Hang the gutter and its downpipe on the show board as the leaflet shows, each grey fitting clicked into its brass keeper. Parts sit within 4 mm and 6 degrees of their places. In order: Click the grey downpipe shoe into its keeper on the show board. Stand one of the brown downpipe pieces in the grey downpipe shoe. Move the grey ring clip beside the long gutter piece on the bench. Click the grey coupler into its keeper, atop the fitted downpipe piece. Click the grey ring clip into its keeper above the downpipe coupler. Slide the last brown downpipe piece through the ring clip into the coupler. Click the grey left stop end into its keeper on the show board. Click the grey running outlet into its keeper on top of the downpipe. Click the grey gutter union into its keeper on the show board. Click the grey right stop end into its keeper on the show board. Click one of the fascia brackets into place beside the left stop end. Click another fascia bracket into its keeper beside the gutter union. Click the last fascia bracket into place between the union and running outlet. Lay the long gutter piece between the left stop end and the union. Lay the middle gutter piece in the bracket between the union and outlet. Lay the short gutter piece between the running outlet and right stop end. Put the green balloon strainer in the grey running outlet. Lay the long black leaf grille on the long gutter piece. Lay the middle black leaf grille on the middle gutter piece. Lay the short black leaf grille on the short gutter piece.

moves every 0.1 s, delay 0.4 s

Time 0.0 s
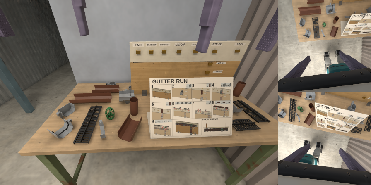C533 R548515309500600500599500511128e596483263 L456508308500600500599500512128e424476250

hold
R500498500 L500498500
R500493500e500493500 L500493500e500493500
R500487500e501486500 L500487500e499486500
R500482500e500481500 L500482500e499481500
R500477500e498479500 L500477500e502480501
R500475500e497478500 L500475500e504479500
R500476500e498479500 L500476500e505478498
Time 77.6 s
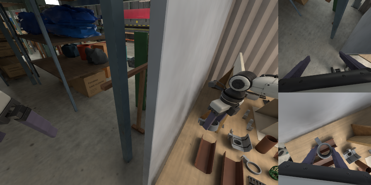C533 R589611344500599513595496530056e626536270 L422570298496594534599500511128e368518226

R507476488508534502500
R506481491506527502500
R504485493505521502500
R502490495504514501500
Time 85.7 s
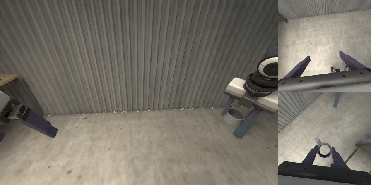C533 R596587332519595524564507423056e631533259 L422570298496594534599500511128e368518226

B482500500
B476500499
B471500499
B466500499
B460500500
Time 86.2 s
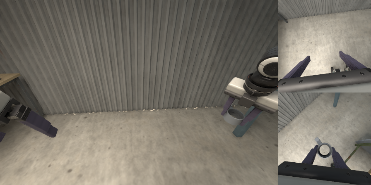C533 R596587332519595524564507423056e632533258 L422571298496594534599500511128e368518225

B455500500
B450500499
B446500499
B442500499
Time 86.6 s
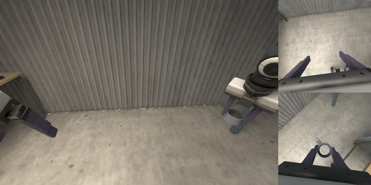C533 R596587332519595524564507423056e631533261 L422570298496594534599500511128e368518228

B439500499
B436500499
B433500499
B431500499
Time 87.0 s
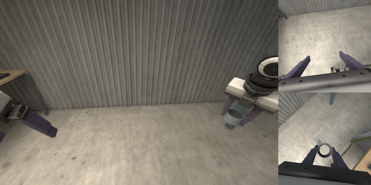C533 R596587332519595524564507423056e631533262 L422570298496594534599500511128e368518229

B429500499
B428500499
B428500498
B429501498
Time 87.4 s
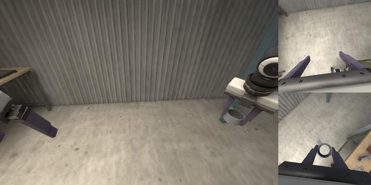C533 R596587332519595524564507423056e632533259 L422570298496594534599500511128e368518226

B429501499
B430500499
B432500499
B434500499
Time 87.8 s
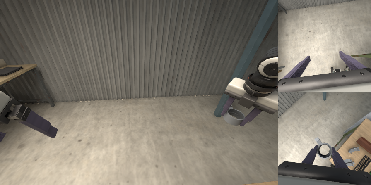C533 R596587332519595524564507423056e631533263 L422570298496594534599500511128e368518230

B437500499
B440500499
B444500499
B448500499
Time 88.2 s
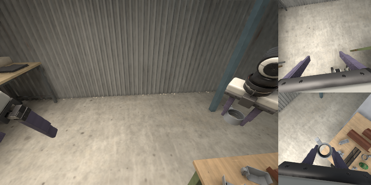C533 R596587332519595525564507423056e631533263 L422570298496594534599500511128e368518230

B453500499
B458500499
B463500500
B468500500
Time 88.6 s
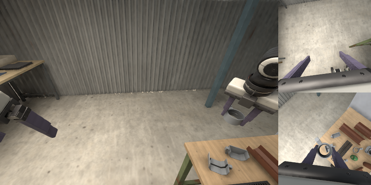C533 R596587332519595525564507423056e631533259 L422570298496594534599500511128e368518226

B473500499
B480500499
B486500500
B492500500
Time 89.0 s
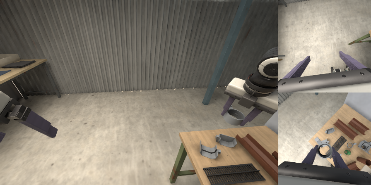C533 R596587332519595525564507423056e631533261 L422570298496594534599500511128e368518228

B498500499
B502500494
B504500487
B506500478
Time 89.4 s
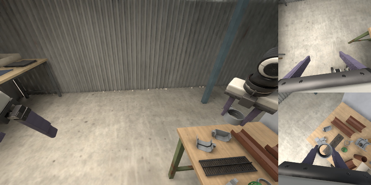C533 R596587332519595525564507423056e631533259 L422570298496594534599500511128e368518227

R501500499 B508500471
L501500501 B511499463
B513499456
R501500500 B515499450
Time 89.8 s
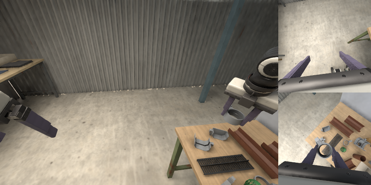C533 R596587332519595524564507423056e631533260 L422570298496594534599500511128e368518224

B516499444
B518499438
B520499433
B521499429
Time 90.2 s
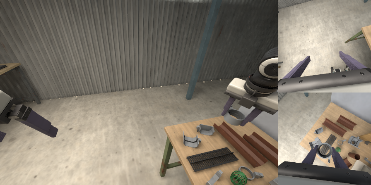C533 R596587332519595525564507423056e632533259 L422570298496594534599500511128e369518226

B522499426
L501500500 B522498423
R501500500 B523498420
B524498419
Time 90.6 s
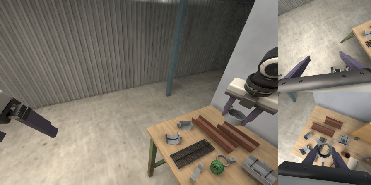C533 R596587332519595525564507423056e631534261 L422570298496594534599500511128e368518221

B524498418
B524498419
B523498420
B523499421
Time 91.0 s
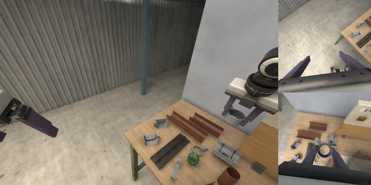C533 R596587332519595525564507423056e630534261 L422570298496594534599500511128e368518221

B522499424
B521499427
B520498431
B519499436
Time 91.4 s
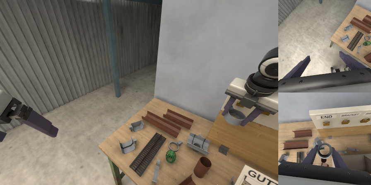C533 R596587332519595525564507423056e630534261 L422570298496594534599500511128e368518221

B517499442
B516499447
R499499499 B514499453
B512500460
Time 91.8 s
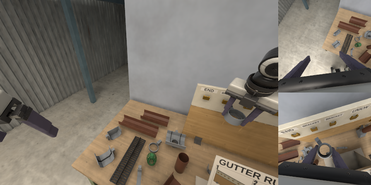C533 R596587332519595525564507423056e631534260 L422570298496594534599500511128e368518222

R499499500 L499500499 B509500468
R499499500 B507500475
B505500483
R499500501 L499499499 B503500491
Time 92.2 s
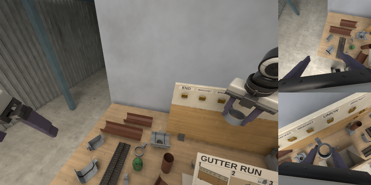C533 R596587331519595524564507423056e631534259 L422570298496594534599500511128e368518224

hold
hold
L500500500
hold
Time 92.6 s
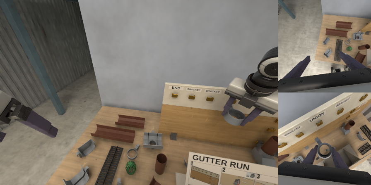C533 R596587332519595524564507423056e631533259 L422570298496594534599500511128e368518226

hold
hold
R513504498
R528509496500501500500
